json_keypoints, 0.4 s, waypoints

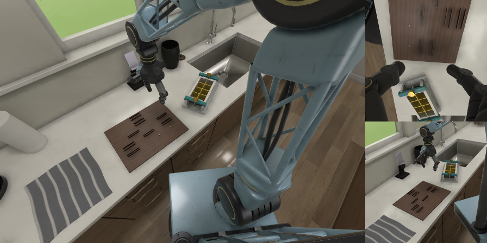R 524 269 1158, 0 1 -100, 81 58 0, 78, tips 0 -52 176, 30 125 157, 0 50 178, -30 122 159. Camera 10 196 1675, 55 -6 -83, -11 -99 0
{"arm": {"points": [524.1, 267.7, 1277.8, 484.0, 240.2, 1157.6, 564.0, 297.1, 1158.0], "thumb": [0.0, -51.8, 175.7], "index": [30.3, 124.9, 156.9], "middle": [0.0, 49.6, 178.0], "ring": [-30.3, 122.0, 159.4]}}

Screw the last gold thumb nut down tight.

{"done": true}
